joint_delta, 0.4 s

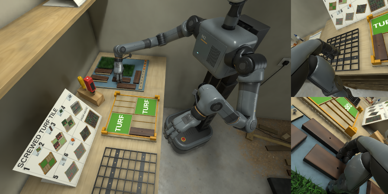R joints 26 45 -15 77 79 -73 -57, 603 -338 892, 0 0 -100, 47 88 0, 55, tips 17 11 123, 27 82 125, 6 82 124, -13 40 67. L joints 7 37 6 134 34 -100 23, 494 322 1094, 0 0 -100, -100 0 0, 96, tips 17 13 122, 29 -106 123, 6 -107 125, -18 -107 121. Torso joints 736. Base. Camera 753 559 1726, -24 -59 -77, -93 38 0

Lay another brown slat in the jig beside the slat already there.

R500500499500499500501479t500508500i499493500m500493500r500500500 B500500500
